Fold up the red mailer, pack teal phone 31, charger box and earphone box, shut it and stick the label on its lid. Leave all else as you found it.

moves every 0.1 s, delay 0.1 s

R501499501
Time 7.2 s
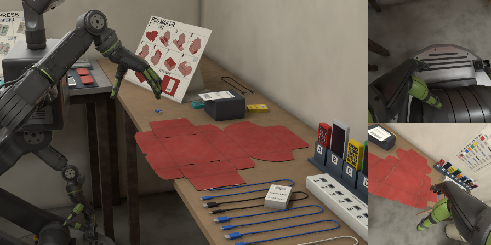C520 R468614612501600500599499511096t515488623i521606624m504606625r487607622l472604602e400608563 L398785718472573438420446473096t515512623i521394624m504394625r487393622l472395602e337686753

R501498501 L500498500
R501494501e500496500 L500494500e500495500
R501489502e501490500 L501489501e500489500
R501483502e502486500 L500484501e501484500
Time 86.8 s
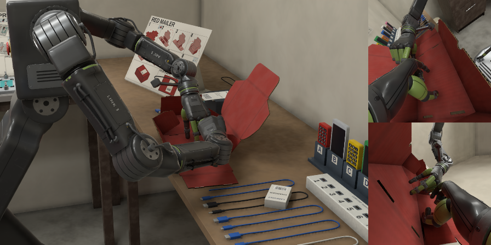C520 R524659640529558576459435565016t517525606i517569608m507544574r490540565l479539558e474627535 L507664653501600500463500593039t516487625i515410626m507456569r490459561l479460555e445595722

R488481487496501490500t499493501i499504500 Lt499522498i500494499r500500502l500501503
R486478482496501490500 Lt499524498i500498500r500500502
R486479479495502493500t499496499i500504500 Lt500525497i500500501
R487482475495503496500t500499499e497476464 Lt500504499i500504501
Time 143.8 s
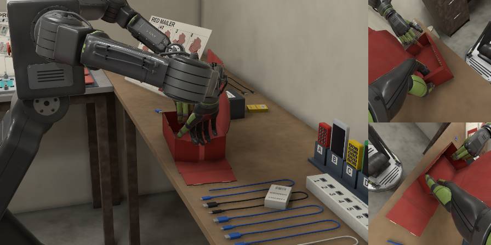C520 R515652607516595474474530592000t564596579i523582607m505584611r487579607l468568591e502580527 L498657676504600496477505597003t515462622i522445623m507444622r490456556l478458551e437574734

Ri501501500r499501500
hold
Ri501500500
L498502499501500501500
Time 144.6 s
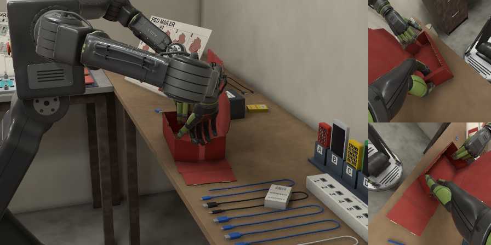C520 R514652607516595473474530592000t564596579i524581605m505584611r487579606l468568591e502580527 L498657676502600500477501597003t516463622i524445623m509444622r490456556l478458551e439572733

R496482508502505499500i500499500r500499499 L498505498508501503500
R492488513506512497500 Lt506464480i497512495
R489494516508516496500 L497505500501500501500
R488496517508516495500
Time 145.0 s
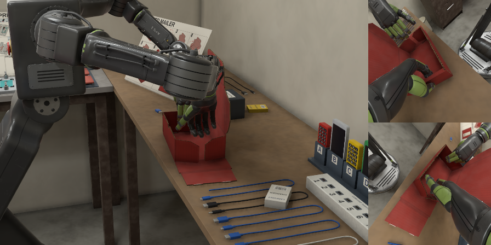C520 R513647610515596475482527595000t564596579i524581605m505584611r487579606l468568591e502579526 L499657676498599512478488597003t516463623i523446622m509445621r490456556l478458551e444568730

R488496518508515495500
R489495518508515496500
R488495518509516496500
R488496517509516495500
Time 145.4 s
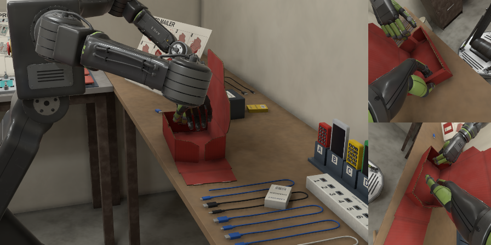C520 R508645617517597482503518598000t564596579i523581605m505584611r487579606l468568591e502582527 L499657676497599511478488597003t516463623i523446623m509445621r490456556l478458551e444568730

R488496517508516495500
R489496517508516495500e501516515
R489496517509516495500
R488496517509516496500
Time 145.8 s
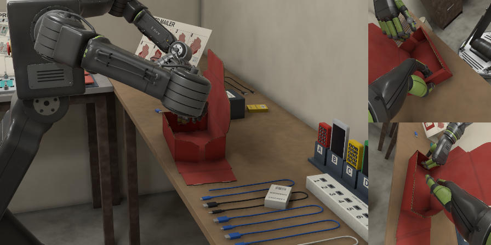C520 R503643626521597491530502595000t564596579i523581605m505584611r487579606l468568591e501589532 L499657676497599511478488597003t516463623i523446623m509445621r490456556l478458551e444568730

R488496518508516496500
R488495518508515495500
R488496517508515495500
R488496517508516495500
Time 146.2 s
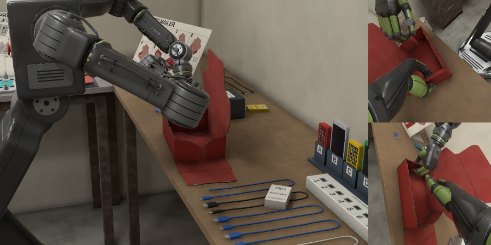C520 R499642634525597498552488585000t564596579i523581605m505584611r487579606l468568591e501599541 L499657676497599511478488597003t516463623i523446623m509445621r490456556l478458551e444568730

R488496518508516495500
R488496518508516495500e492520535
R489496517508516495500e490517536
R489496518508516495500e489517536
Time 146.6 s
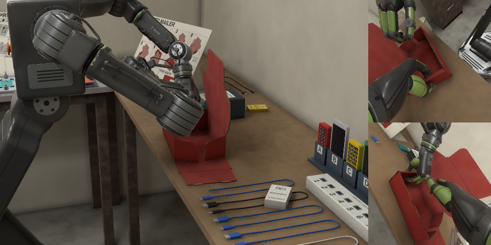C520 R494640642532595504569474568000t564596579i523581605m505584611r487579606l468568591e497609555 L499657676497599511478488597003t516463623i523446623m509445621r490456556l478458551e444568730

R488496518508515495500
R487496518508515495500
R488496517509516495500
R488496518509516495500e469524531
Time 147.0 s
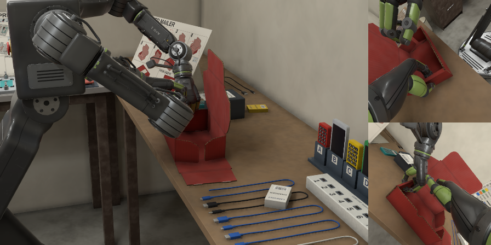C520 R490638649539592507579463549000t564596579i523581605m505584611r487579606l468568591e491616571 L499657676497599511478488597003t516463623i523446623m509445621r490456556l478458551e444568730

R488496518508515495500e453535525
R488496517508515496500e447534522
R493497510505510497500e464520514
R497498503502504498500
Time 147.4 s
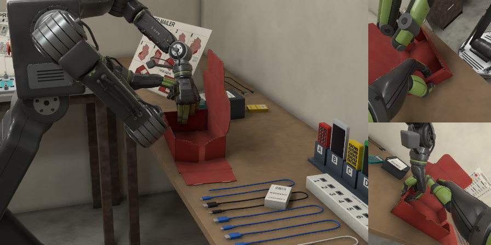C520 R485637657546588508585453524000t564596579i523581605m505584611r487579606l468568591e473628583 L499657676497599511478488597003t516463623i523446623m509445621r490456556l478458551e444568730

hold
hold
hold
hold
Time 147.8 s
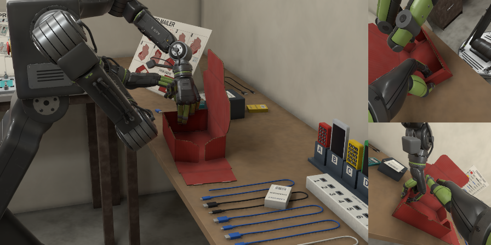C520 R484636659549587508585451517000t564596579i523581605m505584611r487579606l468568591e470630584 L499657676497599511478488597003t516463623i523446623m509445621r490456556l478458551e444568730

hold
R501500499
hold
R500499499 Lt507463479m496514493
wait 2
Ri500501501
Rt499502499i500513506m500506504r500502502
Rt496504497i501534508m500528509r499516508l499506504
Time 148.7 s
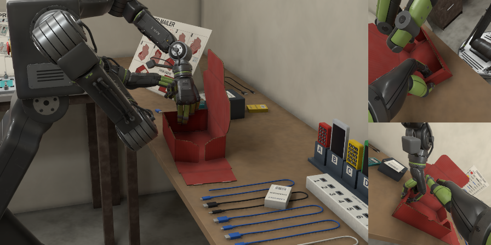C520 R484636659549587508585451517000t564596579i523581605m505584611r487579606l468568591e470630584 L498657676497599511478488597003t516463623i523446623m508445622r490456556l478458551e444568730

Rt494506497i502549498m500548504r498537509l497523508
Rt495505496i503545486m500557486r497552496l495539504
Rt494504498i502524488m500534487r497543488l494543491
Ri501509492m500516489r498524487l495529487
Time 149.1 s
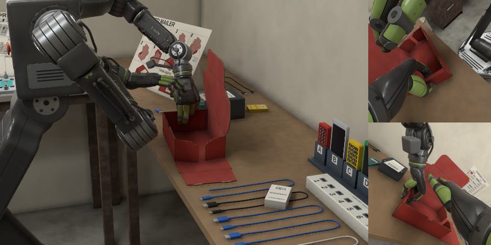C520 R484636659549587508585451517009t561601576i525625610m505624619r485607616l466584599e470630584 L498657676497599511478488597003t516463623i523446623m508445622r490456556l478458551e444568730

Rt497500501i499500500l498512492
Rt501494505i495483514m499486510r500497502
Rt499481511i491453527m499441519r501467516l501488509
Rt490468512i492425524m501404492r505418506l508445514
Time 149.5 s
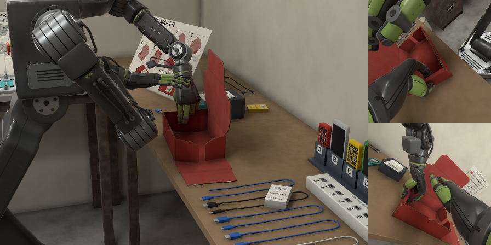C520 R484636659549587508585451517026t555603576i526639601m504649606r483640602l461621588e470630584 L498657676497599511478488597003t516463623i523446623m508445622r490456556l478458551e444568730

Rt476458504i496428509m502416458r507411470l515423489
Rt470459495i500452497m500457453r506440448l514438463
Rt479474494i500484497m500489477r503480463l512474463
Rt488486497i500498499m501499493l504496482
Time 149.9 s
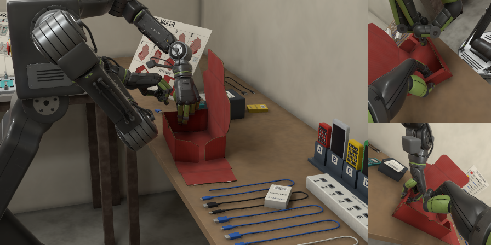C520 R484636659549587508585451517000t534559586i517551625m505545583r489543583l474542581e470630584 L498657676497599511478488597003t516463623i523446623m508445622r490456556l478458551e444568730

Rt493494498m501500496r500500494l501499494
R501500503t493495497i499507501l500500496
R504502513t494494498i498509503
R506504521t494495496l500501498
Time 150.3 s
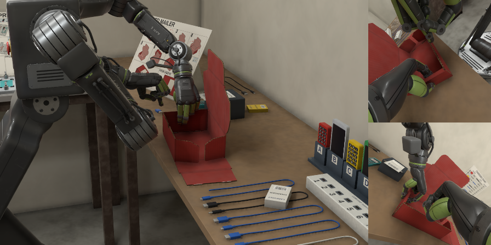C520 R484637659549587508585451517000t530550585i518541622m506544575r490540567l478538562e470630585 L498657676497599511478488597003t516463623i523446623m508445622r490456556l478458551e444568730

R507507524t494493497i497510503
R506510522t495494496
R505514519t495493497i496511503
R504516514t495494496
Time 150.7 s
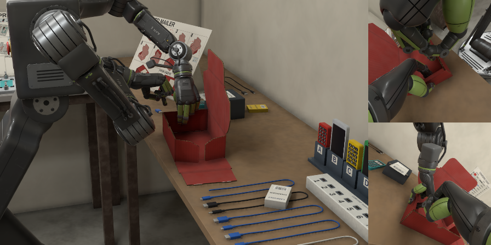C520 R487640669549587507585451517000t530548586i518541622m507544574r490540566l478539560e467629591 L498657676497599511478488597003t516463623i523445623m508445622r490456556l478458551e444568730

R502514507t497497497i497505501e498500503
R500511501t499498498i498504501e500500499
R500509499t498500498i499503500 L498507499
R499509499 L498509499
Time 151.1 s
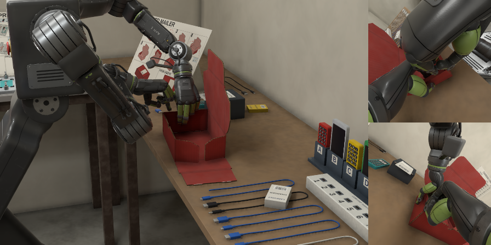C520 R488646673549587507585451517000t525542582i517547624m507544574r490540566l478539560e466629592 L498657676497599511478488597003t516463623i523445623m508445622r490456556l478458551e445568730

R500511498t497501499 Lt505464480m497512494
R501513498t498501499i499500500
R502513498i500499500
Rt499501499 L499508500
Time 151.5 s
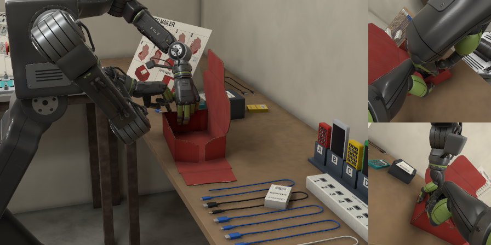C520 R488647674550586509585449516000t522542581i517550625m507544574r490540566l478539560e465629592 L498657676498599512478488597003t515463622i523445623m505445622r490456556l478458551e445569730

Ri500497499
Rt499501500i501495498
Ri501494498
R504512498t500501500i501496499
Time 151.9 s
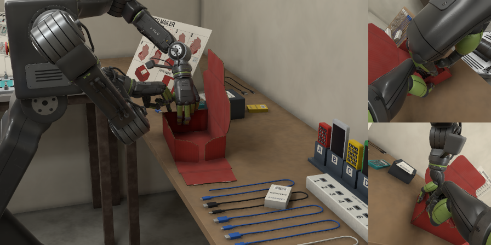C520 R487647674550586509584449516000t521543581i516552626m507544574r490540566l478539560e465629592 L498657676498599512478488597003t514463622i523445623m504444622r490456556l478458551e445569730

Ri501494498
hold
R504512498i501493498 L499508499502500501500
R504513498i502489496 L499508499505500502500
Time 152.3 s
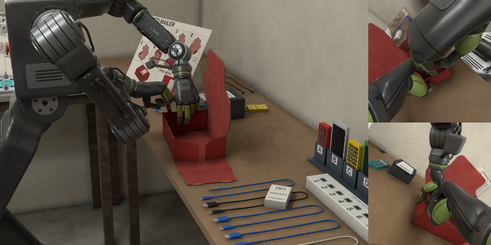C520 R487647674550586509584449516000t521544580i516552626m507544574r490540566l478539560e465629592 L498658676498599512478488597003t514463622i523445623m504444622r490456556l478458551e445569730

R504514498 L499508499507500503500
R504515498i502491497 L500509499507500503500
R503516498 L499509499507500502500
L499509500508500502500
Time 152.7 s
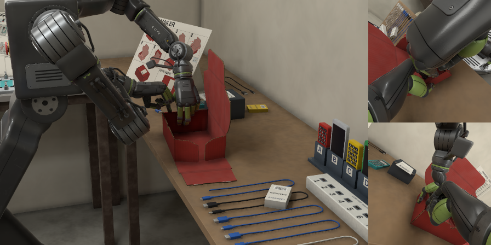C520 R487647673551586509584448516000t521544580i517551626m507544574r490540566l478539560e465629592 L498658676496598519478480596004t514464623i523445623m504444622r490456556l478458551e448566727

Ri502490496 L500509500508500503500e510500492
Ri502488496 L500509501508500503500e508504494
L499509501506500503500
Ri502487495 L499509502504500502500
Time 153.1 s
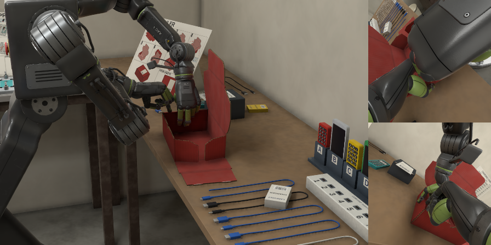C520 R487647673551586509584448516000t521544580i517552626m507544574r490540566l478539560e465629592 L498658675494596528479472594004t514465623i523446622m504444621r490456556l478458551e451564724

Ri502487495
Ri502486495
hold
hold
Ri503485494 L499507502499499501500t506464481m501512495
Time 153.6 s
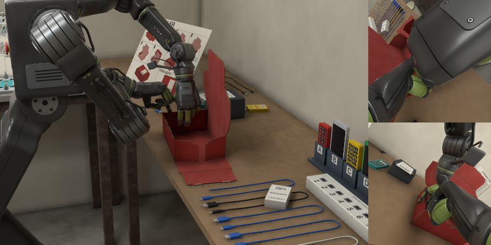C520 R487648674551586509584448516000t521544580i517551626m507544574r490540566l478539560e465629592 L498658675494595531480469593005t515465623i523446622m504444621r490456556l478458551e452564724

Ri503485494 L499505502496499500500t504473489i499508497m501509497
Ri502484494 L499504502494499500500t501490497i499503499m500503499
L499503501493499500500t499501500i500499500m499499500
Ri497486494 L499501500493500499500t500501500i500498500m499498500
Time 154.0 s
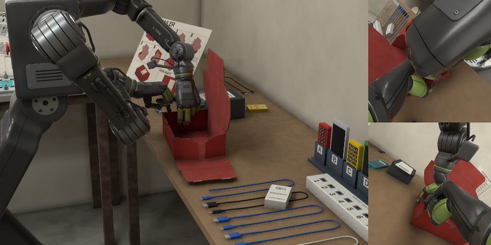C520 R488647673551586510584448516000t521544580i522548625m507544574r490540566l478539560e465629592 L498658676495597523479476595005t515466623i523446622m505445621r490456556l478458551e449566726

Ri498488495 L500500500494500499500
L500498500496500499500
Ri501487495
Ri497488495 Lt500498499i500501500m500502500
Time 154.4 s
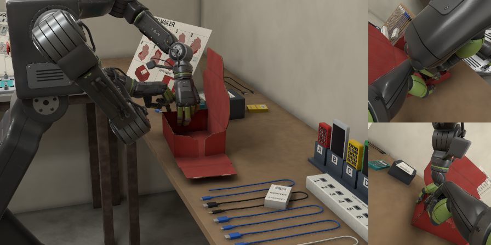C520 R488647674551586510584448516000t521544580i523547625m507544574r490540566l478539560e465629592 L498658676496599515478484596010t514469624i523444622m504443622r490456556l478458551e446569729

hold
R501511495 Li500502500
R501506494 Lm500502499
R501502494
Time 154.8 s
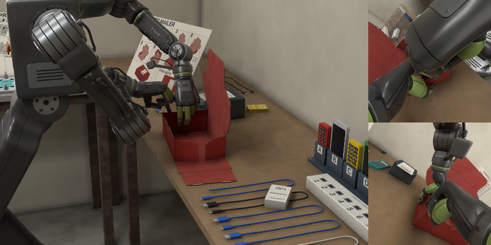C520 R488647675550586510584449517000t521544580i518548624m507544574r490540566l478539560e465629592 L498658676496599515478484596008t515467623i523444623m504444622r490456556l478458551e445569729

R500498494i502488495 Li499502499
R499498495i502489495 Li499502499
Ri501493496
Ri501495497 Lt500498499i500502499m501502499
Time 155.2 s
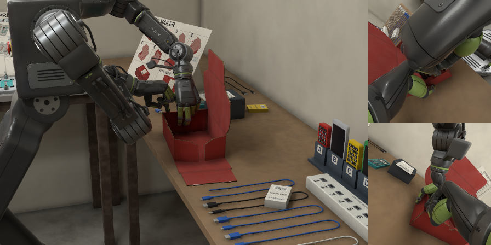C520 R488647673549587508585450517000t521543581i518542622m507544574r490540566l478539560e465629592 L498658676496599515479484596008t515468623i522445623m504445622r490456556l478458551e445569729

hold
Ri498494497 Lt500497498
Ri500496498 Lt500496498
R499499498i499499499 Lt500499499i500499500m500499499
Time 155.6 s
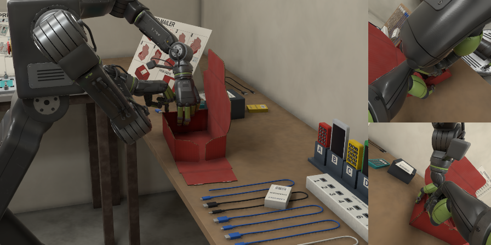C520 R488646673549587508585451517000t521544580i520539621m507544574r490540566l478539560e465629592 L498658676496599515478484596007t515467622i523445622m505445621r490456556l478458551e445569729

R499490496 Li500498500m499498499
R499481492 Li500498500m499498499
R500482483500499503500i498504502e511499491 Lm499498500
R501489473499498506500i498506503e513502481 Lt500500499i500499500
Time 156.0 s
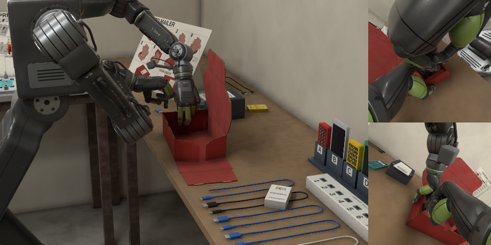C520 R488642671548587508586451517000t521544581i519539620m507544574r490540566l478539560e466629592 L498658676496599515478484596009t515467622i523443623m504443620r490456556l478458551e445569729

R505493462498498509500i499505502e515504472
R509494456497498511500i499504501e518501466 Lm500500501
R514495454497498512500i499504501e519499462 Lt500501501
R518495455497498512500e515499460 Lt500502501
